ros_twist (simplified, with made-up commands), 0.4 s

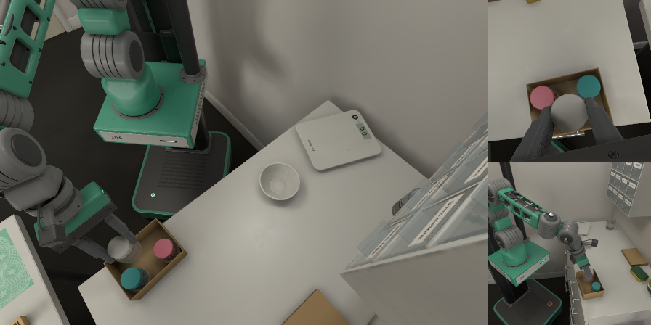R 516 121 149, 25 29 -92, 77 -64 0, 43. Camera 583 382 704, -45 -4 -89, -9 100 0

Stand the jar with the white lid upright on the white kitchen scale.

twist: {linear: {x: -0.002, y: 0.000, z: 0.007}, angular: {x: 0.00, y: 0.00, z: 0.00}}
gripper: {position: 0.039}
